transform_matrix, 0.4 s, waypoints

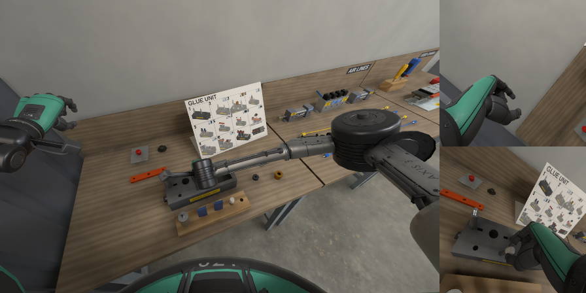R 397 71 124, -4 9 -99, 99 10 -3, 6, tips 15 31 124, 16 58 125, 6 45 63, -10 43 56, -22 41 51. L 470 407 377, 65 27 -71, -75 6 -66, 13, tips 15 -27 125, 15 -67 125, 6 -43 74, -10 -40 66, -21 -39 60. Base. Head -2 47. Camera 82 -2 657, 68 -2 -74, -3 -100 0
right matrix: -0.099 0.994 -0.037 0.397 0.990 0.102 0.094 0.071 0.097 -0.027 -0.995 0.124; gripper: 0.006; thumb: 0.015 0.031 0.124; index: 0.016 0.058 0.125; middle: 0.006 0.045 0.063; ring: -0.010 0.043 0.056; little: -0.022 0.041 0.051
left matrix: 0.131 -0.747 0.652 0.470 -0.961 0.065 0.268 0.407 -0.242 -0.662 -0.709 0.377; gripper: 0.013; thumb: 0.015 -0.027 0.125; index: 0.015 -0.067 0.125; middle: 0.006 -0.043 0.074; ring: -0.010 -0.040 0.066; little: -0.021 -0.039 0.060
base: 0.000 0.000 0.000
head: -0.032 0.822

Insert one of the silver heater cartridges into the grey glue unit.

right matrix: -0.101 0.994 -0.032 0.397 0.995 0.101 0.022 0.076 0.025 -0.030 -0.999 0.125; gripper: 0.000; thumb: 0.016 0.045 0.120; index: 0.018 0.044 0.120; little: -0.021 0.041 0.051
left matrix: 0.131 -0.747 0.652 0.470 -0.961 0.065 0.267 0.407 -0.242 -0.662 -0.709 0.377; gripper: 0.014
